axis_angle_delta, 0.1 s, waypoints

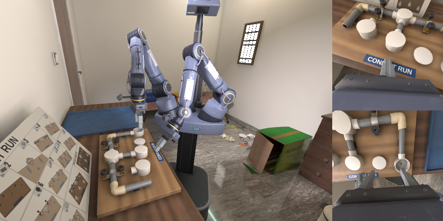R 363 -248 122, 1 0 -100, -82 -57 -1, 73. L 442 -123 35, 51 -47 -72, -67 -74 1, 0. Base. Camera 1032 40 478, -91 -19 -36, -22 97 4

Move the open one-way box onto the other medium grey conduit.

right position: -3.8 -2.0 0.1; rotation: 0.29 0.96 0.06 0.7
left position: -0.4 0.9 -2.1; rotation: 0.77 0.62 0.14 3.7
base: 0.0 0.0 0.0
